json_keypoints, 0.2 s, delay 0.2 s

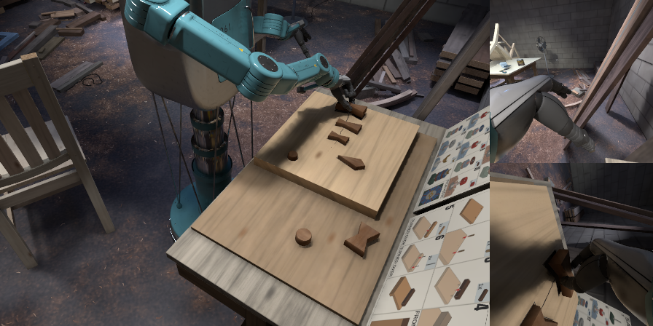R 476 170 75, 61 -3 -79, 7 100 2, 5, tips 15 34 124, 16 62 125, 6 45 63. L 237 366 144, 55 32 -77, 37 -92 -12, 96, tips 15 12 123, 21 -106 124, 4 -106 125. Base. Camera 633 -878 793, -34 62 -70, 88 47 -1
{"right": {"points": [403.1, 173.5, 169.8, 475.2, 157.4, 74.5, 477.0, 182.0, 74.9], "thumb": [15.4, 33.7, 123.9], "index": [15.6, 61.9, 125.5], "middle": [6.5, 45.0, 62.7]}, "left": {"points": [171.5, 326.9, 236.7, 258.9, 312.4, 137.2, 216.0, 419.2, 151.5], "thumb": [15.1, 11.9, 123.1], "index": [21.2, -105.6, 124.3], "middle": [4.1, -106.2, 125.3]}, "base": [0.0, 0.0, 0.000]}

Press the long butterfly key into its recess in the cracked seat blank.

{"right": {"points": [403.6, 170.1, 165.0, 476.0, 156.4, 69.7, 477.4, 176.3, 70.1], "thumb": [16.3, 45.7, 120.0], "index": [17.5, 48.9, 121.1], "middle": [6.4, 44.5, 63.4]}, "base": [0.0, -0.1, 0.000]}
